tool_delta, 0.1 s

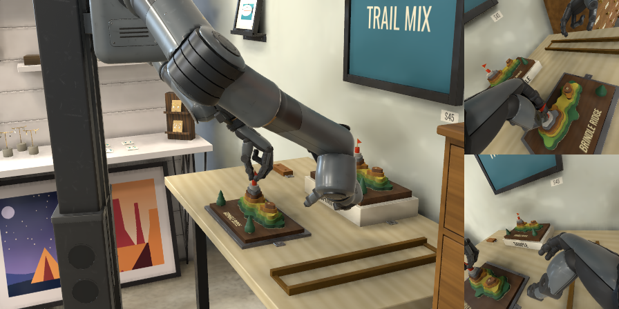R 193 431 1144, -39 63 67, 88 4 47, 64, tips 17 6 124, 27 87 125, 6 87 125, -13 41 66. L 46 452 1395, -14 98 -11, -98 -12 14, 0, tips 17 -41 123, 24 -54 124, 6 -56 124, -14 -43 57. Base. Camera 566, -1 27 96, 100 3 0

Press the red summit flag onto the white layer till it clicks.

R499501500500500500499t500500500i500500500m500500500r500500500 L498501507499500500500t504468483i499515494m500521487r500500499 B500500500
